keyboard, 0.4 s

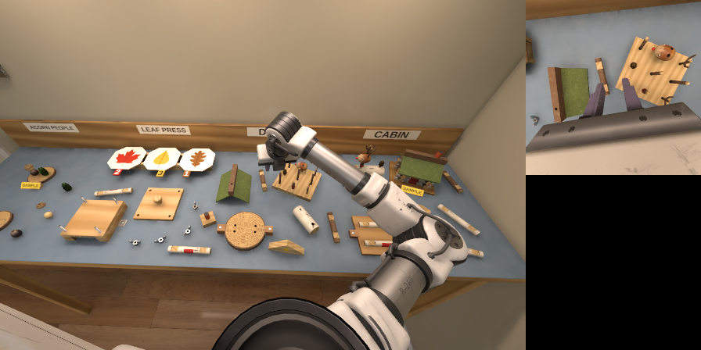R 35 501 511, -5 92 40, 99 0 14, 31. Base. Camera 600, 0 73 69, 100 0 0

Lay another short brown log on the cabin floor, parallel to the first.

> a28 f34 w16
